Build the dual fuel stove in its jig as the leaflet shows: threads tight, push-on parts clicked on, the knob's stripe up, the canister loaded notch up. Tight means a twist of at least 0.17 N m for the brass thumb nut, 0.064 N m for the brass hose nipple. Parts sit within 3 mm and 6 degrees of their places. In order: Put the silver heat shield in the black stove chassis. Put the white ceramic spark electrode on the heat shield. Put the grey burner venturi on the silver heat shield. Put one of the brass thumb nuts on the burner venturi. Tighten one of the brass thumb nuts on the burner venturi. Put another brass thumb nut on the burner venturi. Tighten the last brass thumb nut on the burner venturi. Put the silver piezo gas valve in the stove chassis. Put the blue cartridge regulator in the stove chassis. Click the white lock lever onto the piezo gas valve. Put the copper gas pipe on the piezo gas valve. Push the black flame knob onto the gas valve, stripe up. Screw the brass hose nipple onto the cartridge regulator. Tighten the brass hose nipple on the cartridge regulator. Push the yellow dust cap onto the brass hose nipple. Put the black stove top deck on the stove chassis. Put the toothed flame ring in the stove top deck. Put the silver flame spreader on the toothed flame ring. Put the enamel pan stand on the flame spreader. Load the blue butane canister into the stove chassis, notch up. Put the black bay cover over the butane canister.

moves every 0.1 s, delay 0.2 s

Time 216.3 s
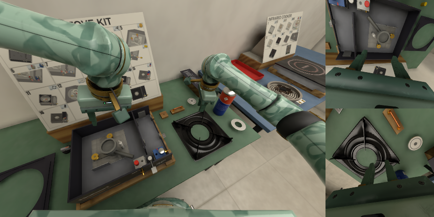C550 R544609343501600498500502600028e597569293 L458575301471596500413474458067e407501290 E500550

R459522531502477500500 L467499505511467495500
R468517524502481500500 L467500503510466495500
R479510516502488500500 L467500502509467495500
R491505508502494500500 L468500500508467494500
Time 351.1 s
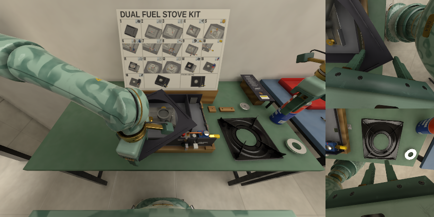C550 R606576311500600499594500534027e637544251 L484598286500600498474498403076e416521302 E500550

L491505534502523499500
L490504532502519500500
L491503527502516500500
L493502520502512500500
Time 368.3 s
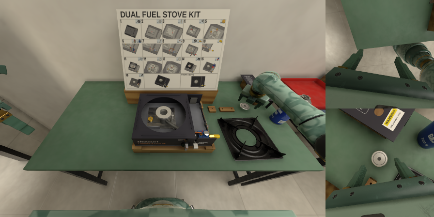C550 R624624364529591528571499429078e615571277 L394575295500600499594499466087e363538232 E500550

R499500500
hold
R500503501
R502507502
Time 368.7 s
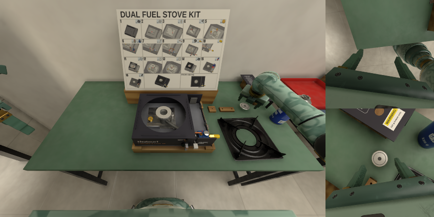C550 R624624364529591528571499429078e615571277 L394575295500600499594499466087e363538232 E500550

R504512504
R505516505
R505517505
R504515504500500500500
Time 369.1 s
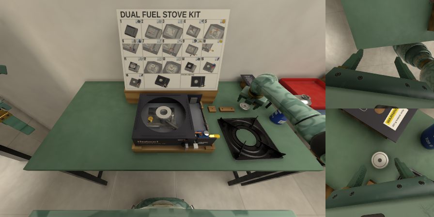C550 R625628366529592528571499429078e614572278 L394575295500600499594499466087e363538233 E500550

R503510503
R502506501
R501502500
hold
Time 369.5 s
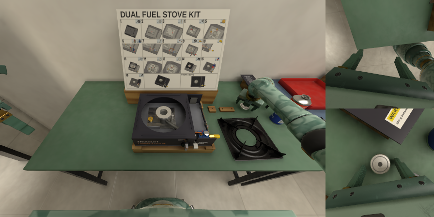C550 R626634368529592528571499429078e610573280 L394575295500600499594499466087e363538232 E500550

hold
R500499500500500500460
R500499499500500500460
R500500499500500500460
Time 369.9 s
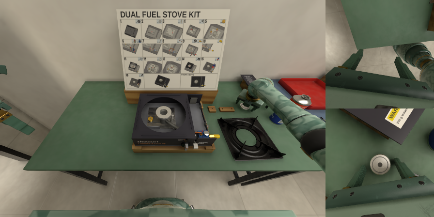C550 R626634368529592528571499429078e610573280 L394575295500600499594499466087e363538232 E500550

R500500499500500500490
R500499500500500500490
R500499500500500500490
R500496500
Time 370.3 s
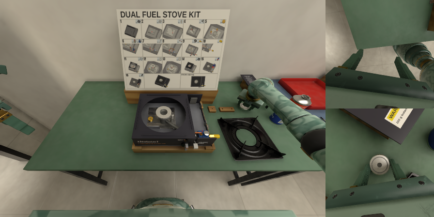C550 R626634367529592528571499429054e611573280 L394575295500600499594499466087e363538233 E500550

R500493500
R500488500
R500483499
R500482499
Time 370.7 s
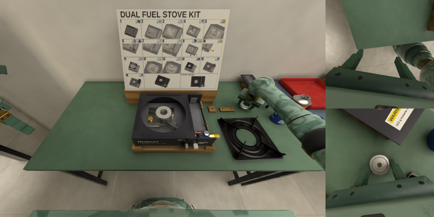C550 R626632368529592528571499429054e611573280 L394575295500600499594499466087e363538232 E500550

R500486499
R500491500
hold
R500498500
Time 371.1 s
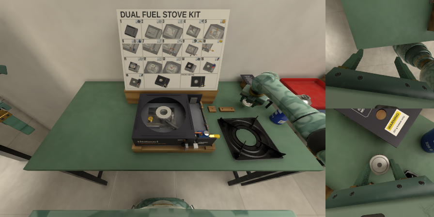C550 R626626367529592528571499429054e613571280 L394575295500600499594499466087e363538232 E500550

hold
hold
R494494498500499500500
R485487496500498500500
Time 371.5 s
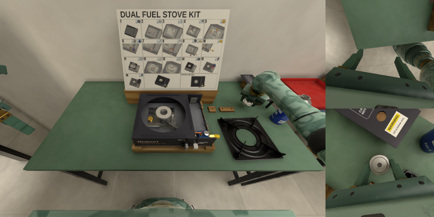C550 R626625367529592528571499429054e613571280 L394575295500600499594499466087e363538232 E500550

R473477492500496500500
R463468489500495500500
R457463488499494500500
R453461487499493501500e503491503
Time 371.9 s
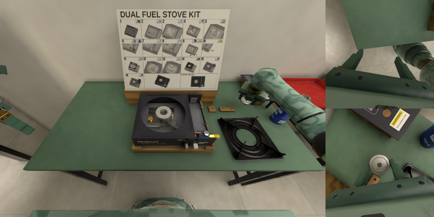C550 R618618365528591530574500432054e615571278 L394575295500600499594499466087e363538232 E500550

R451461487499493501500e501489506
R450463486499493500500
R447470486499493500500
R444477485500493500500
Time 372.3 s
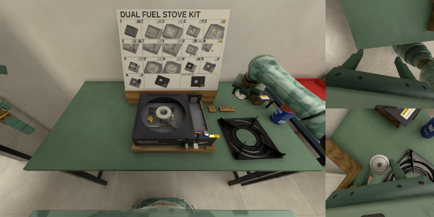C550 R599602360525591532580500440054e617568278 L394575295500600499594499466087e363538233 E500550

R441485484500493500500
R439492483499493500500
R437498483499493501500
R436500483499493501500
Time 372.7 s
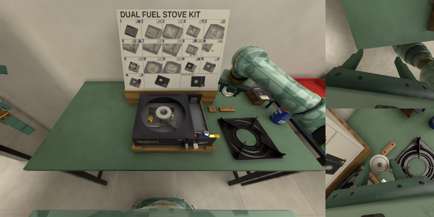C550 R576594353522591535585499448054e613565283 L394575295500600499594499466087e363538233 E500550

R437500483500493500500e471500521
R438501483500493500500e467499522
R438503483500493500500e467491522
R439505483500493500500e465488521
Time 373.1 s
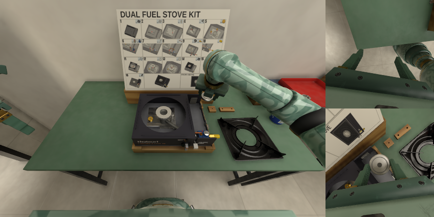C550 R549594346518591537590499457054e602564292 L394575295500600499594499466087e363538232 E500550

R438507483500493501500e459494518
R439508483499493501500e456500515
R442509483499493501500e457495513
R447508485500494500500
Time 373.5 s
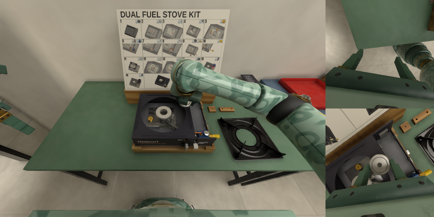C550 R524596339515591538594499466054e587561301 L394575295500600499594499466087e363538233 E500550

R459506488501495501500
R473503492500497501500
R488502496
R497500499500499500500
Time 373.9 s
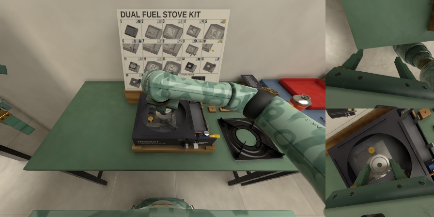C550 R503600333512591539596499473054e568560305 L394575295500600499594499466087e363538233 E500550

hold
hold
hold
R501502500
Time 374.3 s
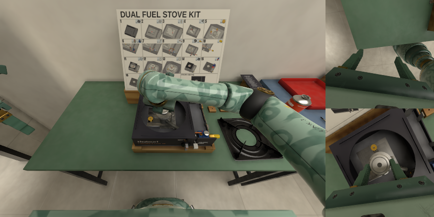C550 R502600333512591539597499474054e567560305 L394575295500600499594499466087e363538233 E500550

R501505500500500501500
R501506500
R501505500
R500505500
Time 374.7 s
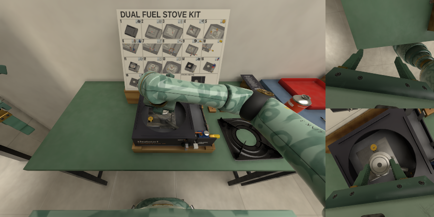C550 R502601333511591539597499474054e568561305 L394575295500600499594499466087e363538232 E500550

R500506500
R500505499
R501503499
hold
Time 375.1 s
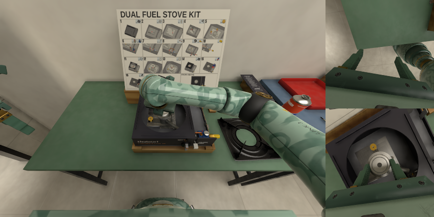C550 R502604333511591539597499474054e568563304 L394575295500600499594499466087e363538232 E500550

R500501500
R500501500
hold
R500501500500500500512
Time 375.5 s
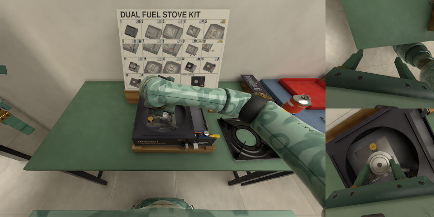C550 R502604333511591539597500474054e568563304 L394575295500600499594499466087e363538233 E500550

R500500500
R500498500
R500493499
R500487499
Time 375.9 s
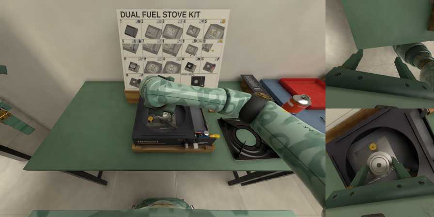C550 R502604333511591539597500474066e568563304 L394575295500600499594499466087e363538233 E500550

R501480500
R500476500e499484505
R500478500
R500484499
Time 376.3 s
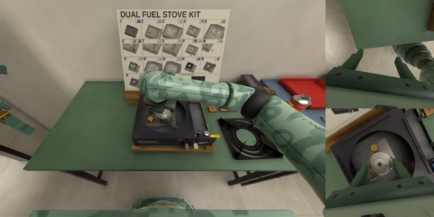C550 R502598333511591539597500474066e568559305 L394575295500600499594499466087e363538233 E500550

R500491500
R500497500
hold
hold
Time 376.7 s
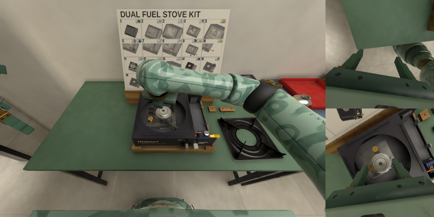C550 R502592333511591539597500474066e568554306 L394575295500600499594499466087e363538233 E500550

hold
R510500499499497500460
R522500498498494499500
R539500498496489499500e539510491
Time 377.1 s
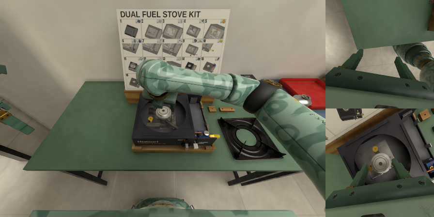C550 R503592333510592539597499476058e569554306 L394575295500600499594499466087e364538232 E500550

R552500497494485498500e551515484
R561501496493482498500e558515478
R565501496492481497500e559513472
R567501496492481497500e555511468
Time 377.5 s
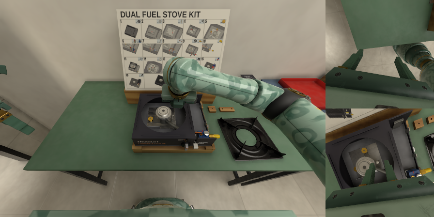C550 R520593332506594534600497492026e583558303 L394575295501600499594499466087e363538232 E500550

R567500496492481497500e550508465
R566502495492480497500e545506463
R566504495492480497500e540504462
R563512495492481497500e532506463
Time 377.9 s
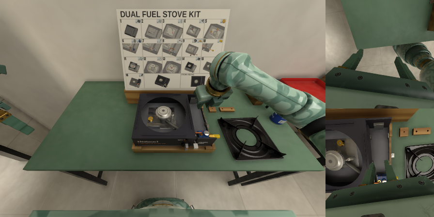C550 R547593331500597525598495521026e606563290 L394575295501600499594499466087e363538232 E500550

R561521496491480496500e525509464
R556531496492480496500e517513468
R552538496492481497500e511516471
R549542496492482497500e506517475
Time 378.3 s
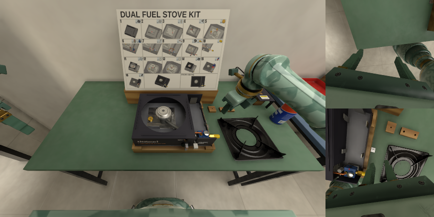C550 R573599329498599513587495549026e621566274 L394575295501600499594499466087e363539232 E500550

R545539497493483497500
R535532497495486498500
R523521498497491498500
R511510499498496498500
